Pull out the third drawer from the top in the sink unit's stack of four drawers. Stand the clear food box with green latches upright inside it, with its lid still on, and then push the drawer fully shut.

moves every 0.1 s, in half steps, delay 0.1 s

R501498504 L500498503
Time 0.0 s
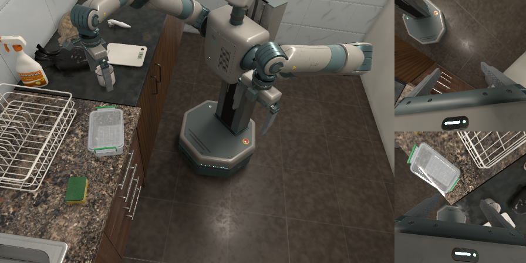C554 R419700458500600500438500579128e450649536 L559687404500600500562500422128e638636433

R499498518499502501500 L506512497496498501500
R493496541499504501500 L513532490490498501494
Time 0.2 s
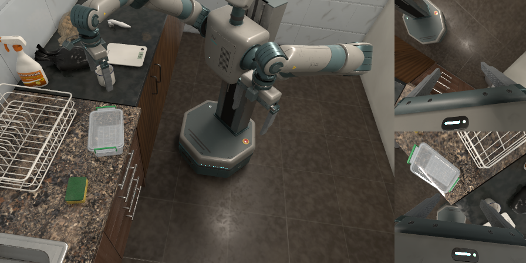C554 R419700458500600500438500579128e450648536 L559687404500600500562500422128e638636433

R486494568497508503500 L527562479482496501500
R482490586497510506500 L538588470473494501495
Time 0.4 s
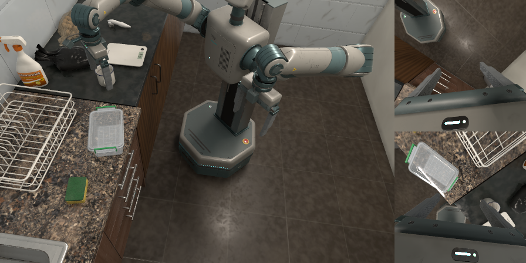C554 R418700462499600500440500580128e447646542 L561691402500600496563497422122e641638432

R480492596497510506500 L548608460469496503500
R482492598497510506500e476462606 L551620455469498506496
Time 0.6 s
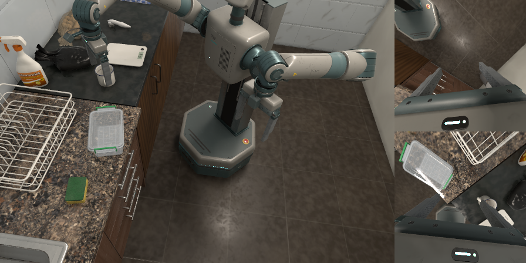C554 R416699469497600499442499582128e444642551 L564700399499599488564491424117e646644431

R482492595497510506500 L548622452472504509500
R482492592497510506500 L541618453475510511500
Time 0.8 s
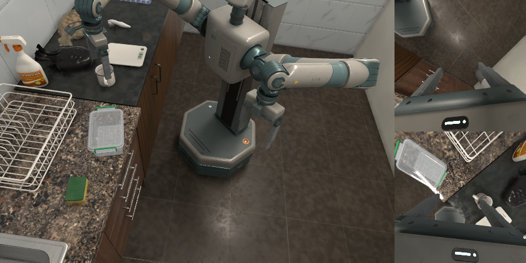C554 R414699477495600498444499583128e443639560 L569710395497598479564486425113e653653429

R482492589496510504500 L531614455476516513494e569634479
R482494589497510503500 L517612458480520514500e561626487
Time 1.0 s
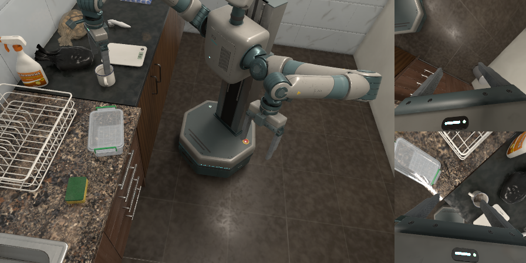C554 R413698484494600497447499585128e441637568 L572719391493596473562484423107e659665426

R482494589497510503500e475502588 L503612458482526516495e550582507
R482494592499510504500e476506589 L483614458483530514500e533558504
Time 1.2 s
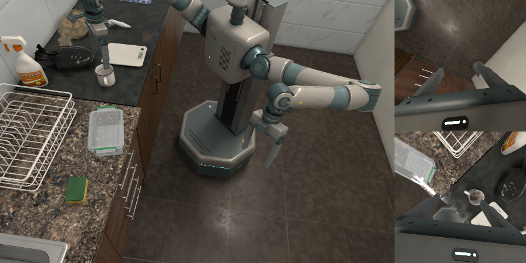C554 R411698491493600497449499586128e440636575 L572728387486594469558482420102e664674427

R479492595497510506500 L465620456484534513495
R479492598497510506500 L446622460484536510500
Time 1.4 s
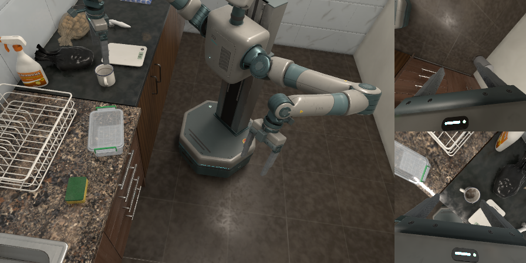C554 R410697498491600496452499587128e438637583 L570738384480592466551481416097e666677427

R479492598497510506500 L432622463484538510495
R479492598497510506500 L421618472482538507500
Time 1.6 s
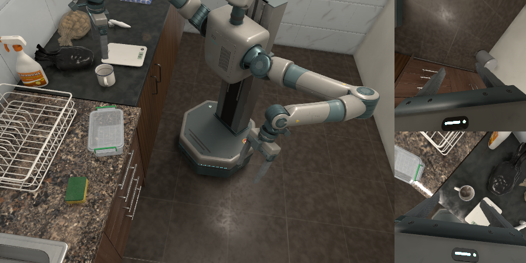C554 R408697504490599495453499589128e437637587 L566745381475591466545479413092e666679426

R479492598497512506500 L412612478480536506496
R480492599497512506500 L404608486477534503500
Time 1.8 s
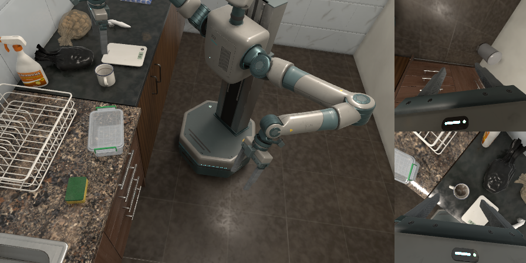C554 R406696513487599494457500590128e437637599 L558757378468588464534475409088e662688420

R479492600497512506500 L400604493476532501495
R480492599499510504500e490532589 L395600500475532500500
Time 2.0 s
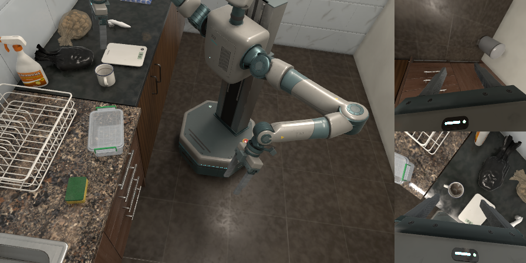C554 R405696521486599494460500592128e437638607 L550766377464585462525469408083e658697415

R479492600499510504500e487540586 L393598506473530499495
R480492599497510506500 L390592511470530496500
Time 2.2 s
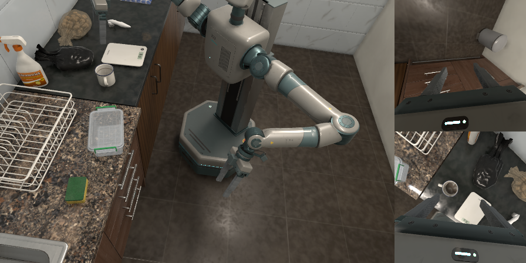C554 R403695527484599494462500592128e436639611 L544772377462583460519464408078e655703412

R479492598497512506500 L387590517469530494495
R482494586497510506500 L387586523467530496500
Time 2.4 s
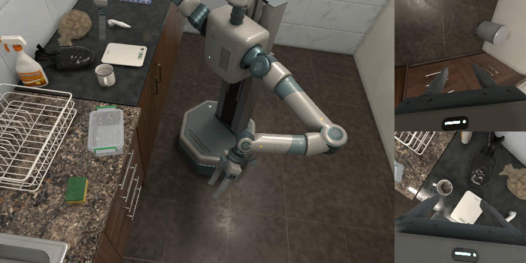C554 R401695536482598493465500594128e436644622 L532782378459580456509455411073e645722407

R486494571499508504500 L385584527466532494496
R492496545 L387580531466534494500e407628497
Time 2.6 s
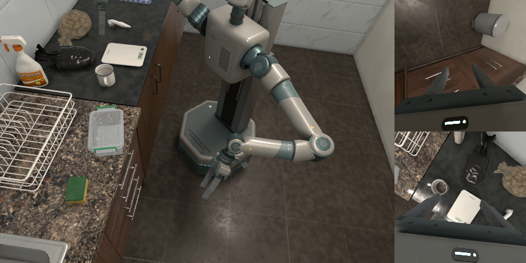C554 R400694543481598493468501595128e436647627 L523789380456576452500447415069e638734406

L387578534466536494495e408616504
L390576534466536494500e414602510
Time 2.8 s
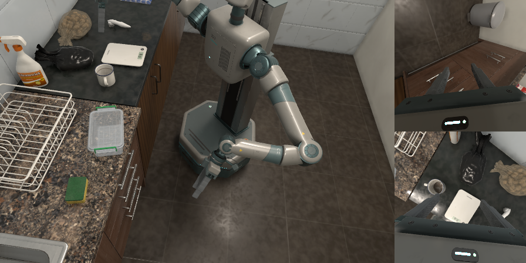C554 R399694545480598493468500595128e436648629 L514795382453573450491440421064e630744406

R501498504 L393572537467538493496
L397568538469538494500
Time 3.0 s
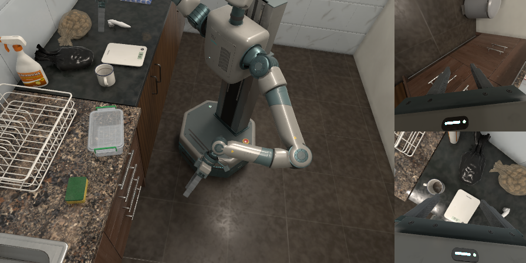C554 R399694545480598493469500595128e436647629 L505802385449569449482433428060e624751407

L401564540472540494496
L405562538472542494500
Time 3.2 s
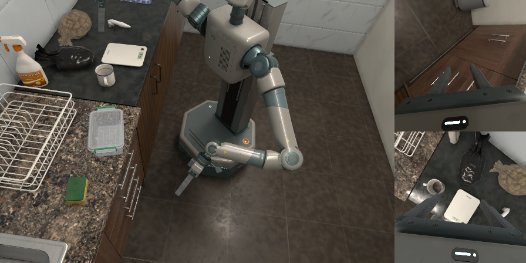C554 R399694546480598493469500595128e436647630 L497807388444566449473428436056e618757409

L410560537473542493500
L411558535475544494500
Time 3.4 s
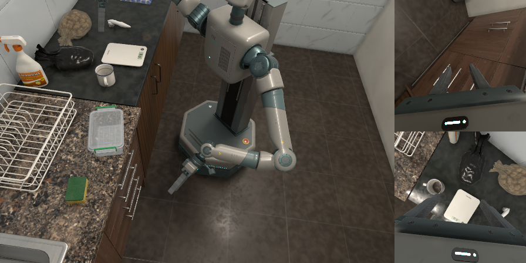C554 R399694546480598493469500595128e436647630 L489812391440563451465424446056e613761410

L414556535477544494492
L417554535479546493500
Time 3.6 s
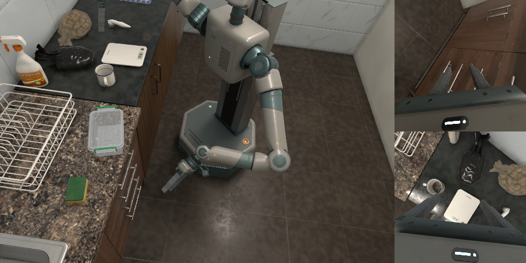C554 R399694546480598493469500595128e436647630 L482817394435561454457421456048e609764411

L421552537479546490500
L424550534480546489500
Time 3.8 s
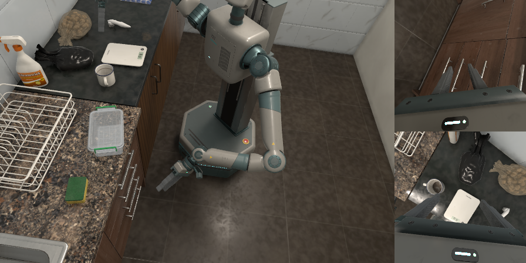C554 R399694546480598493469500595128e436647630 L475822396431560459450420466048e604766411

L426550534482544487492
L428548533483544486500
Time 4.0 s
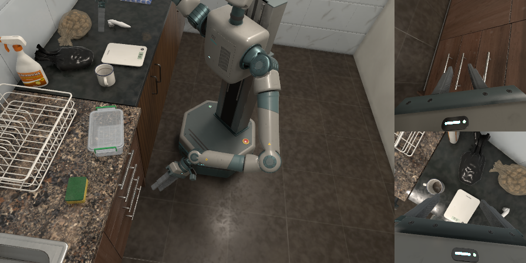C554 R399694546480598493469500595128e436647630 L469826399428560465444420477040e599766411

L432546534483544483496
L436542533486542483500
